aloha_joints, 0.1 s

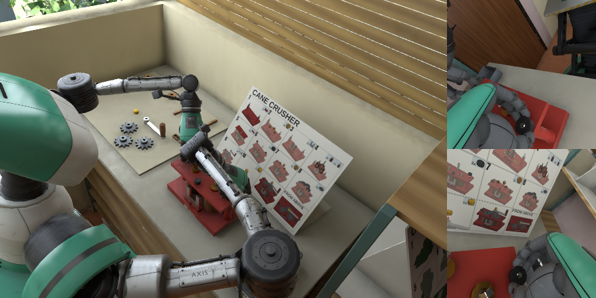R joints 118 47 -100 121 67 -103 116, 493 -176 135, 0 0 -100, 69 -72 0, 22, tips 15 28 124, 24 64 125, 6 65 125, -10 43 56, -22 42 51. L joints 101 24 -83 71 124 -93 -81, 513 31 134, -1 0 -100, 66 76 -1, 21, tips 17 -30 124, 24 -65 125, 7 -67 125, -10 -42 56, -22 -42 51. Torso joints 180. Base. Camera 9 -489 846, 59 44 -68, 66 -74 9
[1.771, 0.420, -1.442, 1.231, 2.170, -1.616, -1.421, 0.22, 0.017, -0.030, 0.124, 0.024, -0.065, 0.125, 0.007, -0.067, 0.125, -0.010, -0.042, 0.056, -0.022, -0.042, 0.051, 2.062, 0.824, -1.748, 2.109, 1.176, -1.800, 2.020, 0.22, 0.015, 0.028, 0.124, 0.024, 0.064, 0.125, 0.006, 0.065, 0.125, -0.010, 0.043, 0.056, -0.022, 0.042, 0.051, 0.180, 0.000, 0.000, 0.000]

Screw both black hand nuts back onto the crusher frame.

[1.772, 0.413, -1.443, 1.224, 2.170, -1.610, -1.413, 0.06, 0.014, -0.036, 0.122, 0.023, -0.062, 0.124, 0.007, -0.063, 0.124, -0.010, -0.042, 0.057, -0.021, -0.042, 0.051, 2.064, 0.835, -1.748, 2.117, 1.171, -1.791, 2.002, 0.07, 0.015, 0.036, 0.122, 0.023, 0.060, 0.124, 0.006, 0.061, 0.123, -0.011, 0.043, 0.055, -0.021, 0.042, 0.051, 0.180, 0.000, 0.000, 0.000]
